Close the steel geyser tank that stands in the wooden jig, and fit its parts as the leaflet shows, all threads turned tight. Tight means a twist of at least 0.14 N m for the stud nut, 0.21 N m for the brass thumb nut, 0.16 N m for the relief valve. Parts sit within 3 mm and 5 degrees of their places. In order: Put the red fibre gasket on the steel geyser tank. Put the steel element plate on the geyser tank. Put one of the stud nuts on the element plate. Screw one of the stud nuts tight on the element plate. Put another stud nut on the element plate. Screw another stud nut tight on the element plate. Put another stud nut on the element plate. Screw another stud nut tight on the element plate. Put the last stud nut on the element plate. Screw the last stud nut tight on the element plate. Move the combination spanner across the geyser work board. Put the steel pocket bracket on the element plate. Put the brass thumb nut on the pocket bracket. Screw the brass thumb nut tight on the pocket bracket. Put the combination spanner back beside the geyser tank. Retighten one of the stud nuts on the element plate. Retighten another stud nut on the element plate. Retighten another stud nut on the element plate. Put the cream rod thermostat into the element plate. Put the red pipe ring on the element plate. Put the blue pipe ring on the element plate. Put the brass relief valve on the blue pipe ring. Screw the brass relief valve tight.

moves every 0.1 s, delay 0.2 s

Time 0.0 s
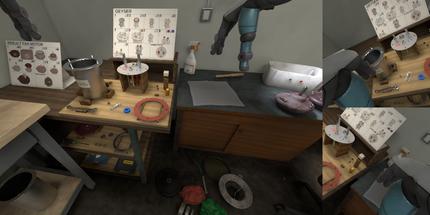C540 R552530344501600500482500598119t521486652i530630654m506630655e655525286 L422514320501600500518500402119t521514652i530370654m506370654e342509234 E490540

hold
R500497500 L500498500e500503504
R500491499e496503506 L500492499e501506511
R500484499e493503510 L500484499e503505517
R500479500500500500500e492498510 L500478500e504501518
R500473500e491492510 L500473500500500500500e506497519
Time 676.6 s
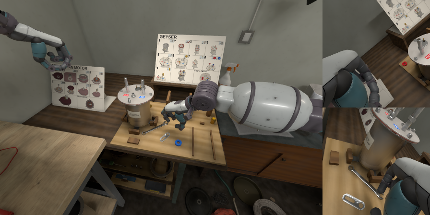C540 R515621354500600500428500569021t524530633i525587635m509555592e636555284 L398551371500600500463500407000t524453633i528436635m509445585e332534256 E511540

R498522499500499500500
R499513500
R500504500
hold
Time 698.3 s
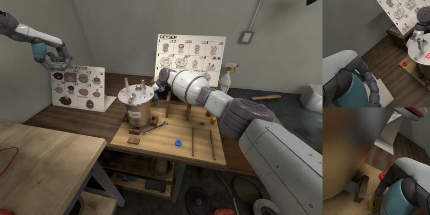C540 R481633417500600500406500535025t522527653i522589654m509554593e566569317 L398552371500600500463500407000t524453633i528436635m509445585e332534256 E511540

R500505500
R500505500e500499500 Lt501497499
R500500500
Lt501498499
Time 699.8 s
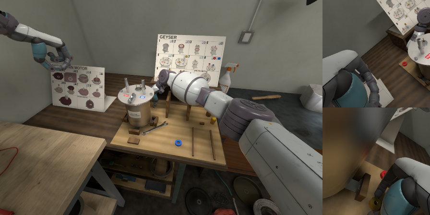C540 R481635417500600501406500535018t522531653i523585655m509554593e566569317 L398552371500600500463500407000t524453633i528436635m509445585e332534256 E511540

Rt500503500i500496500
Rt500503500i500495500
Rt499503500i500495500
Rt500503500i501494500
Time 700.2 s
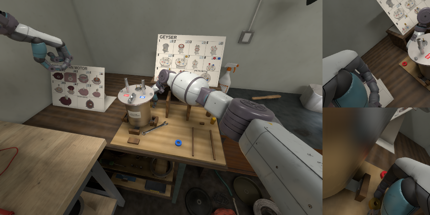C540 R481635417500600501406500535013t522534653i523582655m509554593e566569317 L398552371500600500463500407000t524453633i528436635m509445585e332534256 E511540

Rt500501500i501497499
Rt501504499i501494498m500500498
Rt501508498i501491497m500499496
Rt501509498
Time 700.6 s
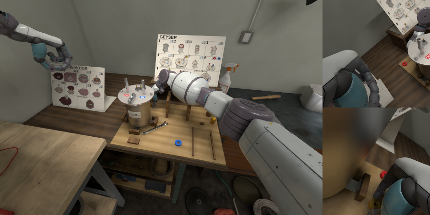C540 R481635417500600501406500535012t522535653i524580655m509554592e566569317 L398552371500600500463500407000t524453633i528436635m509445585e332534256 E511540

Ri501491498m500500496 Lt501498499
Rm500500496
Rm500500496
Rm500500496
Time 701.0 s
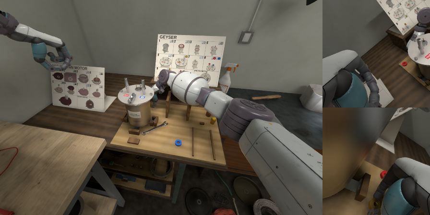C540 R481635417500600501406500535010t522536653i523579655m509554587e566569317 L398552371500600500463500407000t524453633i528436635m509445585e332534256 E511540

R500498500
R500486500t501509498m500500496
R500472500 Lt501497499
R500457500
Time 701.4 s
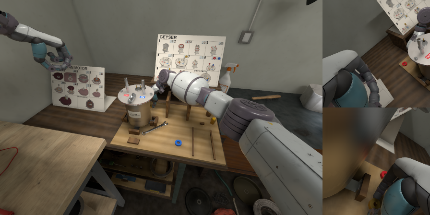C540 R481634417501600501406500535011t522535653i523579655m509554583e566569317 L398552371500600500463500407000t524453633i528436635m509445585e332534256 E511540

R500449499m500501498 Lt501498500
R500445500 Lt500498499
R500444500
R500444500e502470504
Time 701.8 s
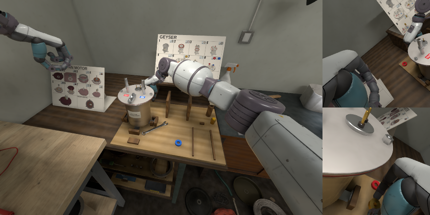C540 R481616417501600501406500535011t522535653i523579655m509554580e569562318 L398552371500600500463500407000t524452633i528436635m509445585e332534256 E511540

R500444499e502467503 Lt501499499
R499444498e500469502
R498444494e501472501
R495447487e507474498
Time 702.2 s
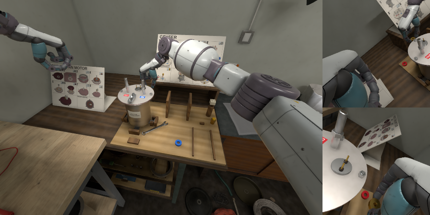C540 R482592417501600501406500535011t522535653i523579655m509555579e571550319 L398552371500600500463500407000t524452633i528436635m509445585e332534256 E511540

R494454482499502500500e512475497
R495470484499509501500
R497484489500515501500
R498492492500518501500
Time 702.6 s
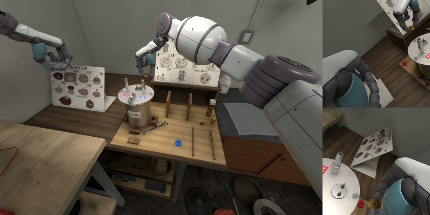C540 R479570410500600501408500540011t522535653i523579655m509555579e576536319 L398552371500600500463500407000t524453633i528436635m509445585e332534256 E511540

R498492492500519501500
R497494491500519500500
R497493491500519500500
R496493490500519501500e507482497
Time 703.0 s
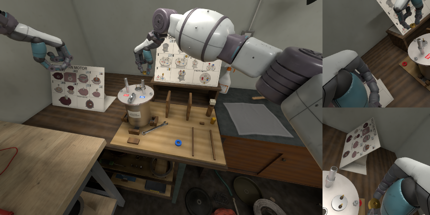C540 R479567407500600501420499560011t522535653i523579655m509555579e581533317 L398552371500600500463500407000t524453633i528436635m509445585e332534256 E511540

R497494490500519501500e507480496
R497494489500519500500e503480497
R497497488499519500500
R495494489500519500500
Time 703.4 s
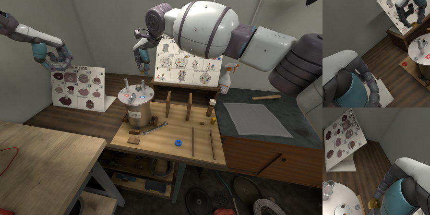C540 R477565402500600501443499582011t522535653i523579655m509555579e585524315 L397552371500600500463500407000t524453633i528436635m509445585e332534256 E511540

R496495488500519500500
R495495487500519500500
R496497488500517500500 Lt501498499
R497498493500510500500 Lt501497499
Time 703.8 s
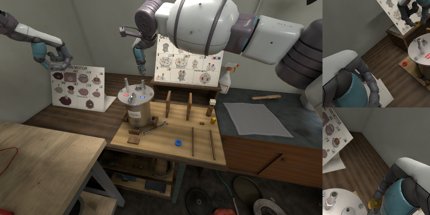C540 R476563397499600500468499595011t522535653i523579655m509555579e584519314 L398552371500600500463500407000t524453633i528436635m509445585e332534256 E511540

hold
hold
R501500501500500499500 Lt500499499
hold
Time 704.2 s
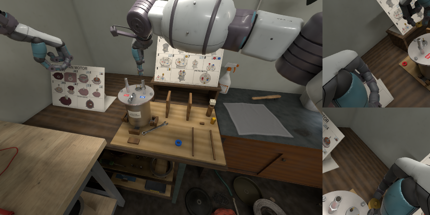C540 R475562396499600501477499597011t522535653i523579655m509555579e583517314 L398552371500600500463500407000t524452633i528436635m509445585e332534256 E511540

R499499498500502500500
R497499493500508500500e495493500
R496498488500515500500e491488500
R495497486500519500500e487485500
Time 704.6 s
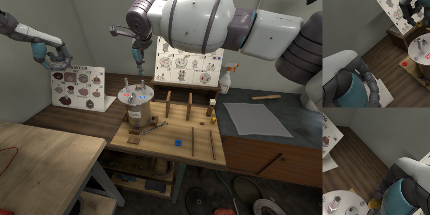C540 R475562394500600501482499598011t522535653i523579655m509555579e582516314 L397552371500600500463500407000t524452633i528436635m509445585e332534256 E511540

R495497485500519500500
R495498486500519500500
R496497487500519500500
R495498486499519499500
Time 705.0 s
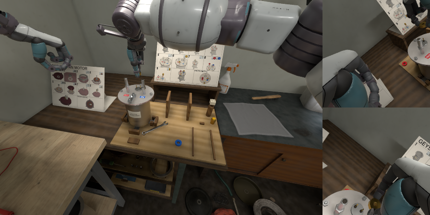C540 R473561389499600501510499600011t522535653i523579655m509555579e577511315 L398552371500600500463500407000t524452633i528436635m509445585e332534256 E511540

R495498486499519499500e480489501 Lt501497499
R495499486499519499500
R496499487500519499500
R496500487500519500500
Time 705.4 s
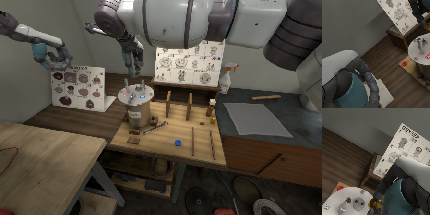C540 R471560383499600501537499593011t522536653i523579655m509555579e570508315 L398552371500600500463500407000t524452633i528436635m509445585e332534256 E511540

R496499488500519500500e478493501 Lt501499499
R496500489499519499500e475482497
R496500489499519499500e475481496
R496500489499519500500e477491499
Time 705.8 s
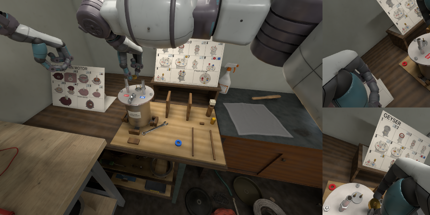C540 R470560378500600501561499579011t522536653i523579655m509555579e561504315 L398552371500600500463500407000t524452633i528436635m509445585e332534256 E511540

R496500490499519500500e480500501
R497502491499519500500e480503502
R497503491500519499500e480505502
R497502491500519499500e482504501
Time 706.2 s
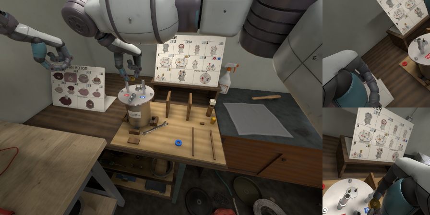C540 R468560373499600500581500559011t522535653i523579655m509555579e553502315 L398552371500600500463500407000t524452633i528436635m509445585e332534256 E511540

R497503491499518500500e480499500
R497503491499518500500e482490496
R497506489500515499500e484488495
R495515484500509499500e491499499
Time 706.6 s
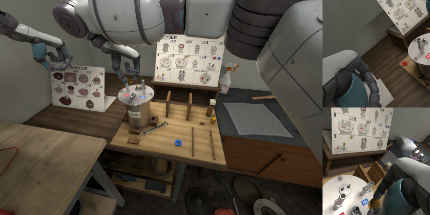C540 R467561370499600500593500538011t522536653i523579655m509555579e547503315 L398552371500600500463500407000t524452633i528436635m509445585e332534256 E511540

R494525482e496509503
R496528488e499512504
R499522496e501510503
R500512499
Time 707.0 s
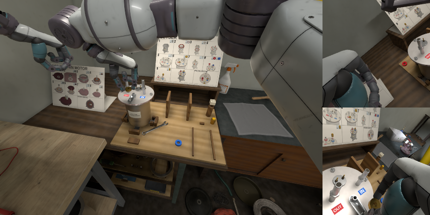C540 R465570363501600501596499527011t522536653i523579655m509555579e543503315 L398552371500600500463500407000t524452633i528436635m509445585e332534256 E511540

R500504500
hold
hold
R500500500
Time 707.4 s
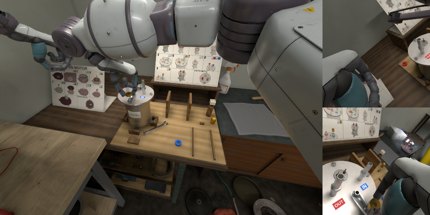C540 R465574363501600500596499527011t522536653i523579655m509555579e543505316 L398552371500600500463500407000t524452633i528436635m509445585e332534256 E511540

R500502500
R500504501500499501500
R500505501
R500505501
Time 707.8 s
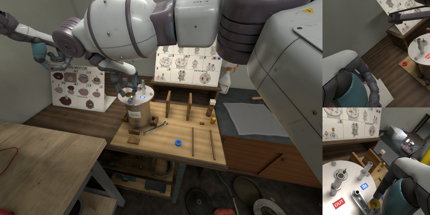C540 R465574363500600500596500527011t522536653i523579655m509555579e543505316 L398552371500600500463500407000t524452633i528436635m509445585e332534256 E511540

R499505501
R499505501499499500500
R500505500
R501505500500500500500
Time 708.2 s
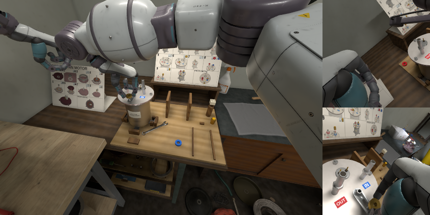C540 R465577363500600500596500528011t522536653i523579655m509555579e543507316 L398552371500600500463500407000t524452633i528436635m509445585e332534256 E511540

R501505500
R500505500
R500506500
R500505500
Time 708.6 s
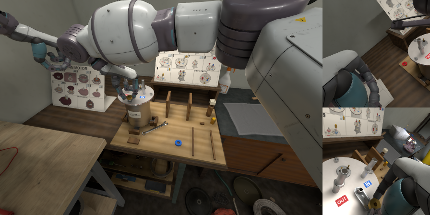C540 R465579363500600500596501528011t522535653i523579655m509555579e543508317 L398552371500600500463500407000t524452633i528436635m509445585e332534256 E511540

R500503500t502509498i501493498m500501499
hold
hold
R500500501
hold
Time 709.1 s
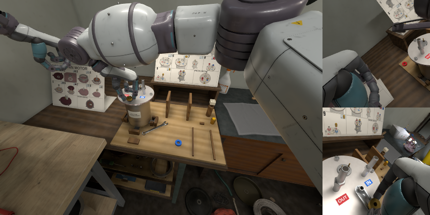C540 R465579363500600500596500528011t523535653i523579655m509556578e543509317 L398552371500600500463500407000t524452633i528436635m509445585e332534256 E511540

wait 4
Rt501504499i501496499m500500501 Lt501498500
Rt500496500i500504500m500500503
Rt498496500i502505500m500500504
Rt492498500i508502500 Lt500498499
Rt485503500i514497500m500500503
Rt483508500i515492500
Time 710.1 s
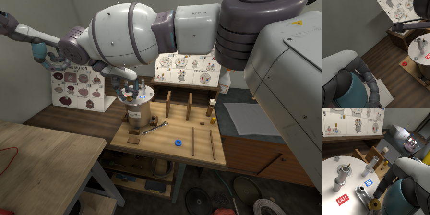C540 R465580364500600500596500528017t521532653i525582655m509556582e543509317 L398552371500600500463500407000t524452633i528436635m509445585e332534256 E511540

R500500499t489509500i510491500
Rt498509500i503492499m500500501
Rt505510499i496491498m500500502
Rt508510499i494490498
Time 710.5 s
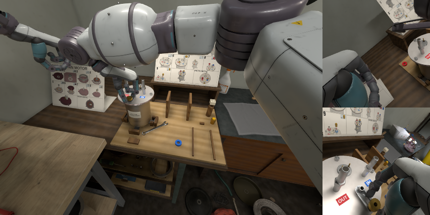C540 R465580363500600500596500528005t503539653i542574655m509556584e543509317 L398552371500600500463500407000t524452633i528435635m509445585e332534256 E511540

Rt508506500i495494499
Rt509505500
Rt510505499i495495497
Rt511504499i494496497
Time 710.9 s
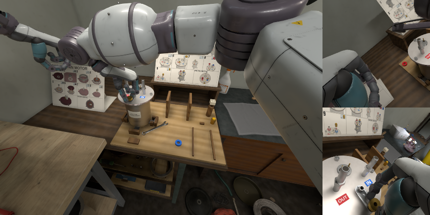C540 R465580363500600500596500528001t507542654i538571655m509556586e543509317 L398552371500600500463500407000t524452633i528435635m509445585e332534256 E511540

Rt512505498i493496497
Rt513506498i493495498m500500501
Rt513507498i493494498
Rt511508498i494493498
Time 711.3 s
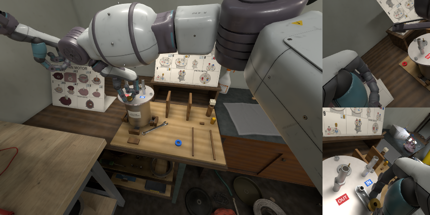C540 R465580363500600500596500528008t514537653i532576655m509556586e543509317 L398552371500600500463500407000t524452633i528435635m509445585e332534256 E511540

Rt509509497i496492497
Rt504499500i497502500
Rt502496500i499505500
Rt501496500i500505500
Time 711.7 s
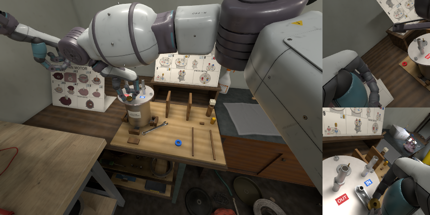C540 R465580363500600500596500528011t521535653i524578655m509556587e543509317 L398552371500600500463500407000t524452633i528435635m509445585e332534256 E511540

Rt495498500i505503500
Rt488502500i512499500
Rt483507500i515494500
Rt485509500i513491500
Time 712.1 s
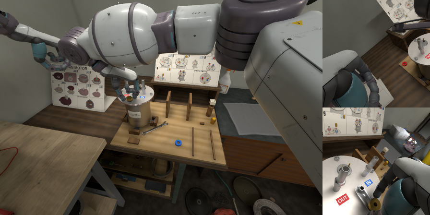C540 R465580363500600500596500528017t517532654i530582655m509556587e543509317 L398552371500600500463500407000t524452633i528435635m509445585e332534256 E511540

Rt494509499i506491499
Rt503510499i498491498
Rt508510499i494490498
Rt509506500
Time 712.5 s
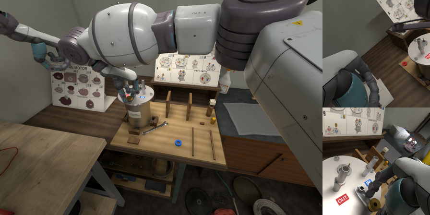C540 R465580363500600500596500528001t504542653i541571654m509556587e543509317 L398552371500600500463500407000t524452633i528435635m509445585e332534256 E511540

Ri496495499
Rt509505500i495495498
Rt510505499i494496497
Rt511505498i493496497
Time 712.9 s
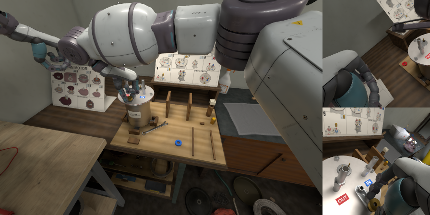C540 R465580363500600500596500528001t507542654i538571655m509556587e543509317 L398552371500600500463500407000t524452633i528435635m509445585e332534256 E511540

Rt513506498i493495497
Rt513506498i493494498
Rt512508498i494493498
Rt510509497i495493497
